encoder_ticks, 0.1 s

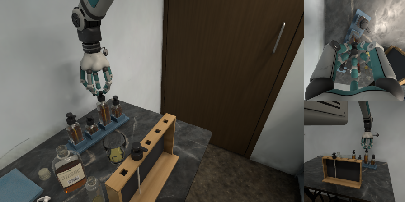R joints 0 71 56 0 53 -153, 756 5 204, 0 0 -100, -90 45 0, 33, tips 0 -25 147, 23 -7 147, 15 20 147, -14 20 147, -23 -8 146. Torso joints 863. Base. Camera 221 346 518, 53 -67 -53, -78 -62 0
2045,2856,2682,2051,2653,303,33,0,-25,147,23,-7,147,15,20,147,-14,20,147,-23,-8,146,863,0,0,2048

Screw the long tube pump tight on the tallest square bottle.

2045,2867,2676,2051,2647,303,33,0,-25,147,23,-7,147,14,19,147,-14,20,147,-24,-8,146,863,0,0,2048
